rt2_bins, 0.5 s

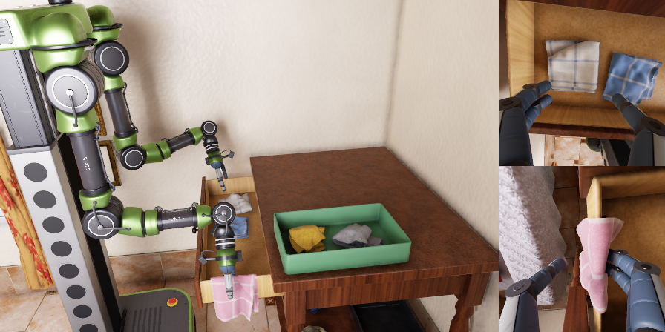R 401 -283 690, 1 1 -100, 8 100 2, 51, tips 0 -34 146, 12 34 147, -12 34 147. L 443 285 762, 21 -2 -98, -8 -100 0, 90, tips 0 54 146, 12 -53 147, -12 -52 147. Base. Camera 363 -1187 1542, 12 89 -43, 99 -16 -5

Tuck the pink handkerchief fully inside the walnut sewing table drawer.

0 128 128 119 128 128 128 156 128 128 128 128 127 128 128 127 128 128 128 128 128 128 128 74 128 128 128 128 128 128 128 128 128 128 128 128
